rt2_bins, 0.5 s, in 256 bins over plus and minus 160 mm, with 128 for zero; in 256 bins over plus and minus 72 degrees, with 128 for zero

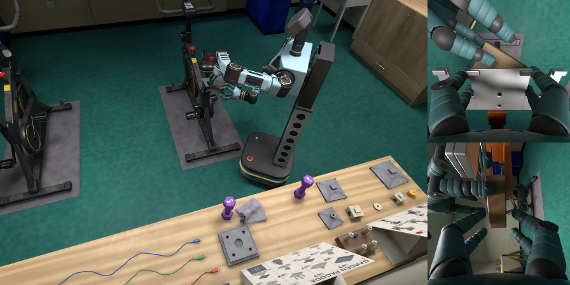R 449 76 59, 100 4 1, 1 -2 -100, 41, tips 18 -29 131, 19 29 131, -19 29 131, -19 -29 131. L 489 34 82, 4 -2 -100, 79 61 2, 91, tips 20 55 130, 19 -52 132, -19 -52 132, -19 55 132. Base. Camera 85 1414 1206, 18 -60 -78, -94 -34 4

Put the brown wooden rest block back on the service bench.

0 128 128 128 128 128 128 237 128 135 127 128 118 127 128 118 126 128 138 126 128 128 128 128 128 128 81 128 128 128 128 128 128 128 128 128 128 128 128 128 128 128
